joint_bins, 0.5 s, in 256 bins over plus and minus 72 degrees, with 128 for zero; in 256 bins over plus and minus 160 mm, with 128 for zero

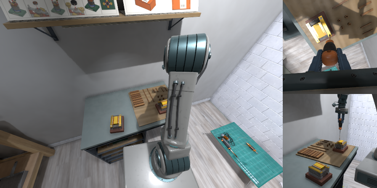R joints -1 20 -30 102 11 60 -109, 498 -187 269, 0 0 -100, 97 -25 0, 31. Torso joints 588. Base. Camera 2 137 749, 67 -11 -73, -17 -99 0

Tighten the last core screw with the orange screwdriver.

112 133 106 128 139 130 219 50 128 128 128 128
